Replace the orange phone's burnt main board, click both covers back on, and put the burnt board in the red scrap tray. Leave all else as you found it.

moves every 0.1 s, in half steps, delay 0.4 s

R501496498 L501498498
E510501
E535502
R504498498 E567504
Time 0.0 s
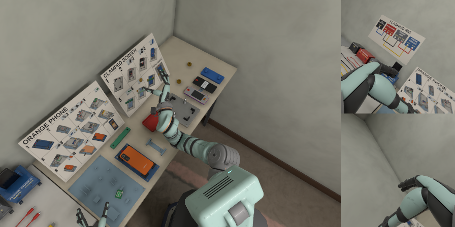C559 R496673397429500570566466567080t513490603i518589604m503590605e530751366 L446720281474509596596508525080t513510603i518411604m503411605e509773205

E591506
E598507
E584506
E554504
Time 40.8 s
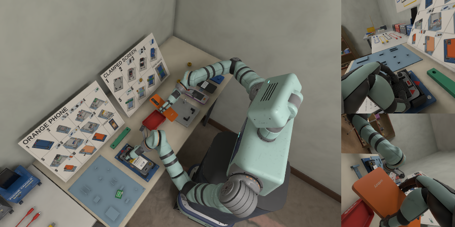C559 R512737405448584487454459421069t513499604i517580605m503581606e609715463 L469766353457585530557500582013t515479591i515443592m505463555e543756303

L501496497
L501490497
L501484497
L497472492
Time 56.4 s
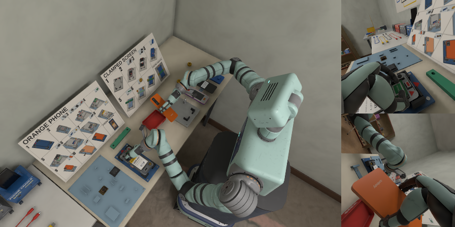C559 R512737405448584487454459421068t514499604i518580606m503581605e609715463 L468765354457585530557499582011t515477591i514445592m505462554e541755303

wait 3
L501498494501500497500
L501500494502502496500
L501502497
L501502497502500499500
L501502497
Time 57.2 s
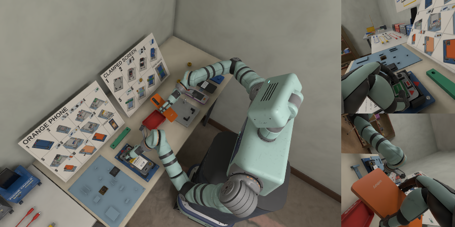C559 R512737405448584487454459421068t513499604i518580606m503581605e609715463 L468765353457585531557499582011t515477591i514445592m505462555e541755303

hold
L501502497
hold
hold
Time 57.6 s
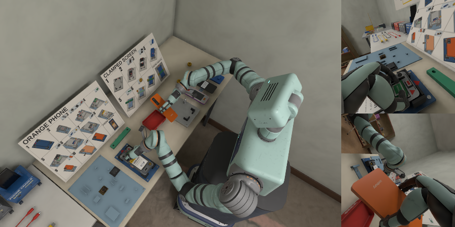C559 R512737405448584487454459421068t513499604i518580606m503581605e609715463 L468766353459585532558497582011t515477591i514445592m505462555e542756302

L501500497t500496498
Lt501495497i501505498
Lt500494497m500500499
L502500499t500493497i501506498
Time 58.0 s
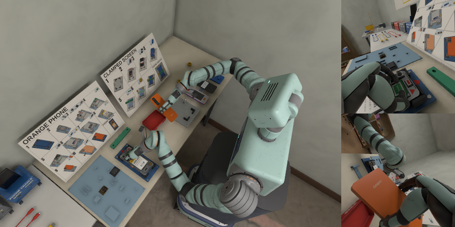C559 R512737405448584487454459421068t513499604i518580606m503581605e609715463 L468767353459585532558497582011t515477591i515445592m505462555e542756302

L502498499t500492497m500500498
L502496499
Li501507497
L502496499t500494498i500505498
L502498499t500496499i500503499
Rt499521499i500485500 L502500499m500500501
Lt500496498m500500502
hold
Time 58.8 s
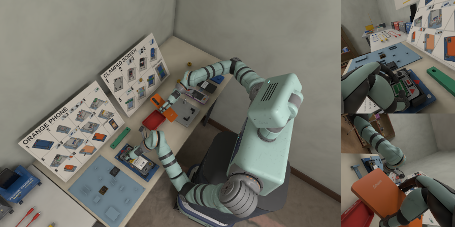C559 R512737405448584487454459421068t513499604i518580606m503581605e609715463 L468767353459585532558497582011t515477591i514445592m505462553e542756302

Li501504498
Lt500495498i501505498
Lt500496499i500504499m500500499
Lt500499500i500501500m500500499
